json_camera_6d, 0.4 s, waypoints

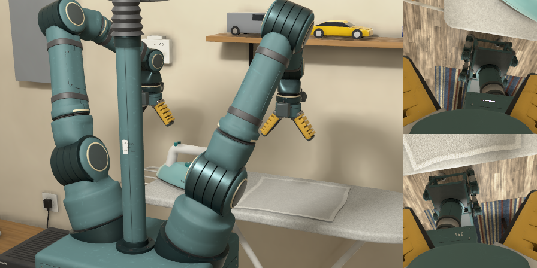R 238 10 1601, 1 97 25, 90 10 -42, 87. L -154 -32 1779, 1 97 25, 90 10 -42, 87. Camera 1521, -1 -97 -25
{"right": {"position": [0.238, 0.010, 1.601], "rotation": [0.428, -0.227, 0.875, 0.904, 0.100, -0.416], "gripper": 0.087}, "left": {"position": [-0.154, -0.032, 1.779], "rotation": [0.428, -0.227, 0.875, 0.904, 0.100, -0.416], "gripper": 0.087}}

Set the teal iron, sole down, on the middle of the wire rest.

{"right": {"position": [0.238, 0.010, 1.601], "rotation": [0.428, -0.227, 0.875, 0.904, 0.100, -0.416], "gripper": 0.087}, "left": {"position": [-0.115, -0.027, 1.800], "rotation": [0.036, -0.247, 0.968, 0.999, 0.002, -0.036], "gripper": 0.087}}
